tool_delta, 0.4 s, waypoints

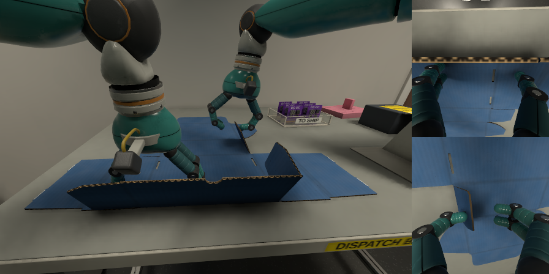R 67 161 395, -17 99 -2, -98 -17 -6, 42, tips 0 -30 129, 12 29 130, -12 29 130. L -79 197 213, 1 99 11, -100 1 0, 126, tips 0 72 145, 12 -71 146, -12 -70 147. Base. Head 0 25. Camera 1065, 0 42 91, 100 0 0

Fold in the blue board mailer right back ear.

R499510512510500500499t500501500i500500500m500500500 L502502512499501500485t500490503i500514504m500500500 E500500
